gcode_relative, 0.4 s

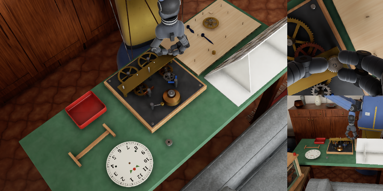R 622 -144 914, -1 0 -100, 23 97 -1, 14, tips 0 -22 159, 15 14 160, -15 15 160. Camera 1396 -490 1929, -52 13 -84, 39 91 -10

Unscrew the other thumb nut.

G91 G1 X-0.1 Y-0.2 Z-0.6 A0.2 B0.0 C40.2 S0.4
